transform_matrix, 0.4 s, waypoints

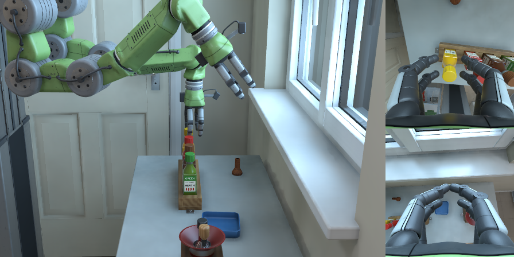R 630 -300 436, 61 0 -79, 0 -100 0, 0, tips 18 -6 146, 18 7 145, -18 24 146, -18 -24 146. L 505 151 171, 0 -1 -100, 13 -99 1, 42, tips 18 29 146, 18 -29 147, -18 -30 146, -18 30 147. Base. Camera 504 -1448 719, 0 95 -32, 100 0 1
right matrix: 0.791 0.000 0.612 0.630 0.002 -1.000 -0.002 -0.300 0.612 0.003 -0.791 0.436; gripper: 0.000; thumb: 0.018 -0.006 0.146; index: 0.018 0.007 0.145; middle: -0.018 0.024 0.146; ring: -0.018 -0.024 0.146
left matrix: 0.992 0.126 -0.004 0.505 0.126 -0.992 -0.006 0.151 -0.005 0.006 -1.000 0.171; gripper: 0.042; thumb: 0.018 0.029 0.146; index: 0.018 -0.029 0.147; middle: -0.018 -0.030 0.146; ring: -0.018 0.030 0.147
base: 0.000 0.000 0.000

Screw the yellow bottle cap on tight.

right matrix: 0.791 0.000 0.612 0.630 0.002 -1.000 -0.002 -0.299 0.612 0.003 -0.791 0.437; thumb: 0.018 -0.004 0.145; index: 0.018 0.005 0.144; middle: -0.018 0.023 0.146
left matrix: 0.960 0.280 -0.003 0.505 0.280 -0.960 0.003 0.153 -0.002 -0.004 -1.000 0.171; gripper: 0.043; index: 0.018 -0.030 0.147; middle: -0.018 -0.030 0.147
